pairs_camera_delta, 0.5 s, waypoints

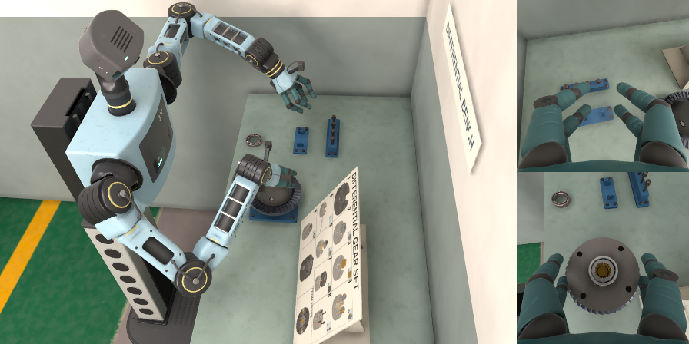R 42 14 1440, 24 9 97, 96 13 -25, 107, tips 19 -62 132, 19 61 133, -19 62 133, -19 -60 133. L 152 -222 1535, 68 63 38, -33 72 -61, 35, tips 19 26 131, 19 -25 131, -19 -25 131, -19 25 131. Base. Camera 1223, -8 -66 -75

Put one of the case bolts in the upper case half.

R: position x=-4 y=+1 z=-128 rotation rx=+1.3 ry=+4.2 rz=+4.7 grip=+4 thumb thumb_x=+0 thumb_y=-2 thumb_z=+0 index index_x=+0 index_y=+4 index_z=-2 middle middle_x=+0 middle_y=+3 middle_z=-1 ring ring_x=+0 ring_y=-5 ring_z=-2 | L: position x=+52 y=+45 z=+26 rotation rx=+0.1 ry=-40.9 rz=-2.4 grip=-10 thumb thumb_x=+0 thumb_y=-6 thumb_z=+0 index index_x=+0 index_y=+8 index_z=-1 middle middle_x=+0 middle_y=+7 middle_z=-1 ring ring_x=+0 ring_y=-8 ring_z=-1 | base forward=+0 left=+0 turn_left=+0.0
